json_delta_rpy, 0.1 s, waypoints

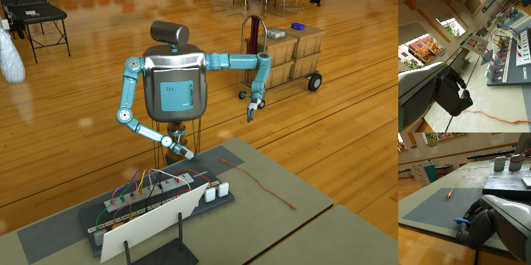R 342 91 -2, -33 67 -67, 91 42 -3, 2, tips 18 34 106, 19 57 107, 6 45 63. L 472 351 293, 34 -16 -93, -84 38 -37, 0, tips 18 -36 106, 19 -58 108, 6 -43 75. Base. Camera 2022 -190 1244, -84 14 -53, 17 99 0

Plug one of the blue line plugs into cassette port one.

{"right": {"position": {"x": 0.0, "y": 0.0, "z": 6.0}, "rotation": {"roll": -0.5, "pitch": 0.1, "yaw": 0.0}, "grip": 0.00, "thumb": {"thumb_x": 2.0, "thumb_y": 12.0, "thumb_z": -6.0}, "index": {"index_x": 2.0, "index_y": -13.0, "index_z": -7.0}, "middle": {"middle_x": 0.1, "middle_y": 0.1, "middle_z": 0.1}}, "left": {"position": {"x": -0.2, "y": -0.1, "z": -0.5}, "rotation": {"roll": 0.0, "pitch": -0.4, "yaw": -0.5}, "grip": 0.01, "thumb": {"thumb_x": 0.0, "thumb_y": -0.1, "thumb_z": 0.1}, "index": {"index_x": 0.0, "index_y": -0.1, "index_z": 0.0}, "middle": {"middle_x": 0.6, "middle_y": -0.1, "middle_z": -0.5}}, "base": {"forward": 0.6, "left": -0.4, "turn_left": 0.0}}
